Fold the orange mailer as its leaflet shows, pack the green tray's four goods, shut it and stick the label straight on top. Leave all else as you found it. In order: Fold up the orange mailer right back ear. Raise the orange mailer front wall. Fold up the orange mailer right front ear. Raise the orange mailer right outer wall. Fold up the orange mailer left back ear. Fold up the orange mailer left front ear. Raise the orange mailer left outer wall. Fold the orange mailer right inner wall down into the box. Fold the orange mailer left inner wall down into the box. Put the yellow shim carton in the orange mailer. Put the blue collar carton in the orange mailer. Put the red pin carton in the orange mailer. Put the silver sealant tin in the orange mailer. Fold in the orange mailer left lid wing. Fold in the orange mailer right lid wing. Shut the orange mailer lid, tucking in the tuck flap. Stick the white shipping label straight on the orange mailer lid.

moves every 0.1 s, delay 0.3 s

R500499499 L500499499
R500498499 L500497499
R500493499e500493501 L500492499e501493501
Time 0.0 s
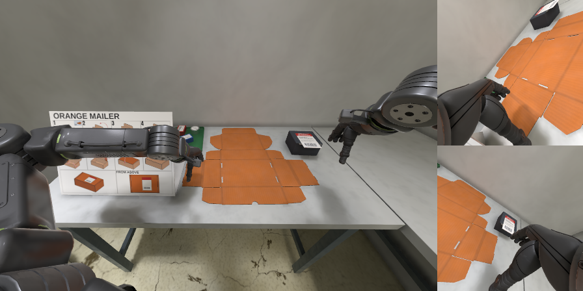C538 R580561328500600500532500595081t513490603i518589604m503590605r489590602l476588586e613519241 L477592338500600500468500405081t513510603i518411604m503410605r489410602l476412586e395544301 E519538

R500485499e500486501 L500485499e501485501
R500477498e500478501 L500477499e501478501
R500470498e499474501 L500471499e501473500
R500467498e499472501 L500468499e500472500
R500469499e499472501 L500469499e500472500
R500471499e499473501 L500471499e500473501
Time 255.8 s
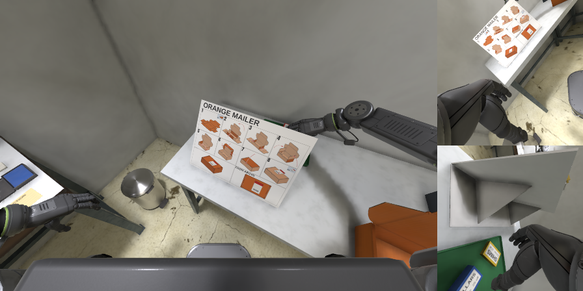C552 R578612354494589545401499489072t512497604i518582605m503582605r490582602l477582589e619554270 L399613274500600500433500426066t512500605i518421605m503422605r489421602l477420590e385549187 E500552

R482548515503496500500
R492539506
R498522501
hold
R501502498500500500500
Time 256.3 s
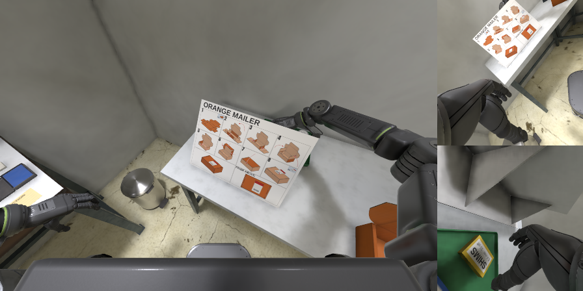C552 R563625368488587548403500476072t512497604i518582605m503582605r490582602l477582589e606563287 L399613274500600500433500426066t512500605i518421605m503422605r489421602l477420590e385549187 E500552

hold
hold
R501511499
R502523499e492510503
R502532499e488515505
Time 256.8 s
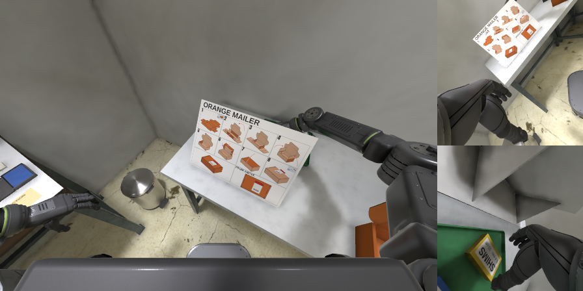C552 R562631369488587548403500476072t512497604i518582605m503582605r490582602l477582589e604566288 L399612274500600500433500426066t512500605i518421605m503422605r489421602l477420590e385549187 E500552

R502534499
R502525499
hold
hold
hold
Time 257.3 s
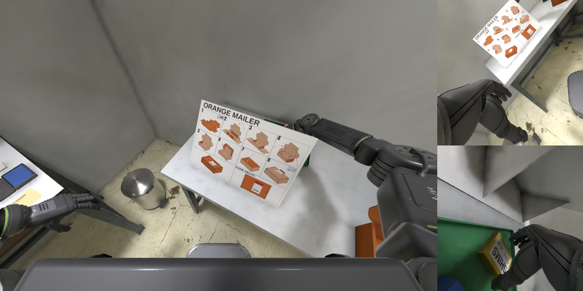C552 R563640369488587548403500476072t512497604i518582605m503582605r490582602l477582589e601571290 L399613274500600500433500426066t512500605i518421605m503422605r489421602l477420590e385549187 E500552

hold
hold
Rt500507500i501493500m500495499r500495500l500487503
Rt500513500i501488500m500489499r500489500
Rt500513500i501486500m500488500r500489500
Rt500511500i501486501m500488501r500489500l500495500
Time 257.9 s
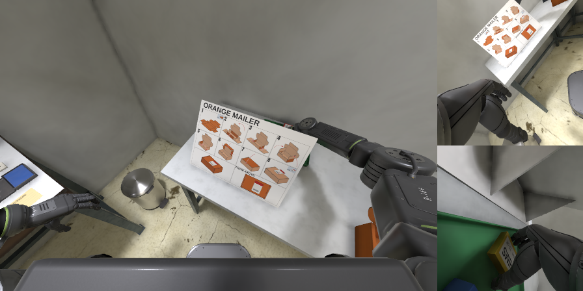C552 R563643369487587548403499476073t512497604i517582605m503582605r490582602l477582589e599573290 L399613274500600500433500426066t512500605i518421605m503422605r489421602l477420590e385549188 E500552

Rt500503500i501496501m500499500r500495500l500499500
Rt500510500i501494501m500499500r500497500
Rt501516498i501492500m501497499
Rt501517498i501490500m501494499
R501491500t500516497i501488499m501491498r500498500l500498500
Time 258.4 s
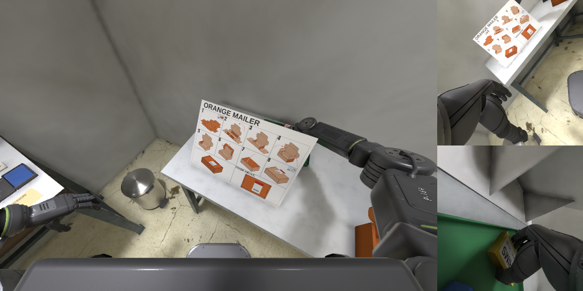C552 R563643369487587548403499476050t513509604i516573605m503571605r490568602l477568592e599573290 L399613274500600500433500426066t512500605i518421605m503422605r489421602l477420590e385549188 E500552

R501473500i501487499m500490498r500497500
R501454500t500516497
R500444498m500492499e518469493
R501440497e517469492
R502440497e514470494
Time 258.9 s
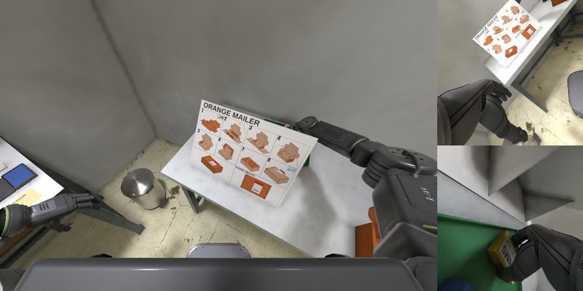C552 R563640369488587548403500476046t513512604i517571605m504571605r490567602l477567592e600572289 L399613274500600500433500426066t512500605i518421605m503422605r489421602l477420590e385549187 E500552

R508444491499502500500e518471486
R519451481498505500500e524474476
R531462469498508500500e530477465
R541473460497510500500e532483455
R546483454496511500500
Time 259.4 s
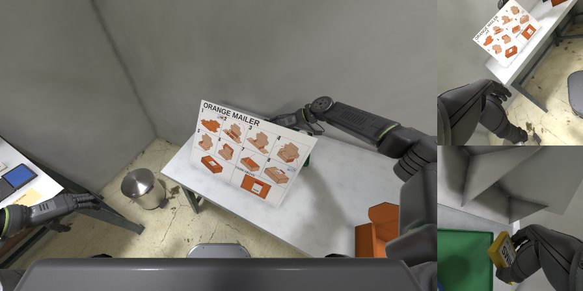C552 R564617368488587548403500476046t513511604i517570605m504570605r490566603l477567592e608559286 L399613274500600500433500426066t512500605i518421605m503422605r489421602l477420590e385549187 E500552

R549488452496512500500
R549490451496512500500
R549491451496512500500
R545491449494514501500
R539492446492516501500
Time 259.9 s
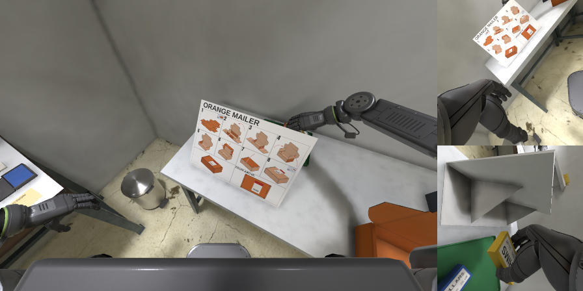C552 R582604351497589546400500492046t513511604i517570605m504570605r490566603l477567592e623551262 L399613274500600500433500426066t512500605i518421605m503422605r489421602l477420590e385549187 E500552

R526494445491518502500
R511496446489519504500
R498498448488519505500
R491499451487519505500
R487500452486520506500
